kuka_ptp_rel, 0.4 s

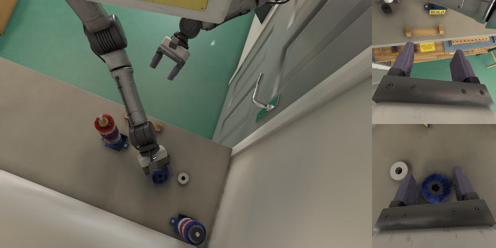R joints -13 -10 -24 75 6 -11 156, 359 64 29, 71 45 -55, 54 -84 0, 64. L joints -52 25 -54 117 89 32 75, 14 22 176, 72 -42 -55, -51 -86 0, 66. Torso joints 562. Base. Camera 459 55 841, -36 9 -93, -9 99 13

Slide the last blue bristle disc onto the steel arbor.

R: PTP_REL {A1 0.43, A2 0.01, A3 -0.05, A4 -1.13, A5 0.28, A6 0.86, A7 -0.07}
R: GRIP(57.9)
